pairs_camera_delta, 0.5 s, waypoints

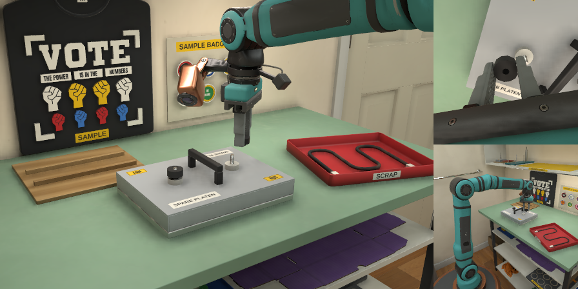R 54 -14 1003, -1 94 35, -35 32 -88, 29. Camera 432, 2 -94 -34

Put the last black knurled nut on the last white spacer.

position x=-21 y=+12 z=-19 rotation rx=-0.2 ry=-30.1 rz=-10.9 grip=-29
